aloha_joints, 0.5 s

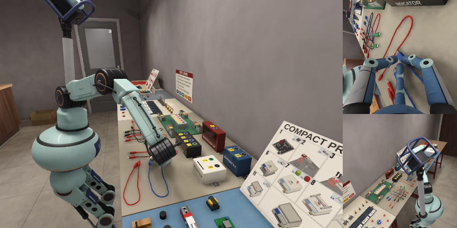R joints 53 63 67 40 91 29, 386 -312 30, 13 79 -59, -10 -59 -80, 10, tips 0 -14 144, 11 6 144, -10 6 144. Torso joints 287. Base. Camera 242 -1034 499, 25 91 -33, 96 -27 -1
[0.925, 1.102, 1.164, 0.694, 1.596, 0.498, 0.07, 0.000, -0.014, 0.144, 0.011, 0.006, 0.144, -0.010, 0.006, 0.144, 0.287, 0.000, 0.000, 0.000]

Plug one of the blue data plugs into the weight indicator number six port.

[0.919, 1.130, 1.158, 0.698, 1.576, 0.489, 0.17, 0.000, -0.019, 0.146, 0.018, 0.011, 0.147, -0.018, 0.012, 0.147, 0.287, 0.000, 0.000, 0.000]
